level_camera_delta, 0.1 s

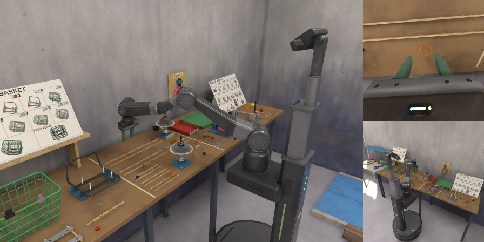R -340 719 1496, -10 99 9, -64 0 -77, 52. Base. Camera 812, 0 38 93, 100 1 0

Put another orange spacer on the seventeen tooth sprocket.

R479531509501502502500 B500500500
